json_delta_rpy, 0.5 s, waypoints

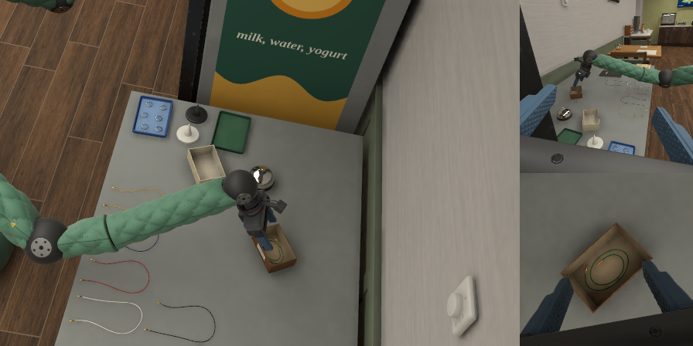R 1075 -414 100, 52 -8 -85, -14 -99 0, 80. L 730 260 395, 20 -98 -8, -95 -17 -27, 110. Camera 737 -1436 1726, 15 59 -79, 99 -3 17

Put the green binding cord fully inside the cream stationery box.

{"right": {"position": {"x": 30.4, "y": -29.1, "z": -36.1}, "rotation": {"roll": 2.4, "pitch": 19.2, "yaw": -6.2}, "grip": 0.22}, "left": {"position": {"x": 0.3, "y": 0.5, "z": -0.3}}}
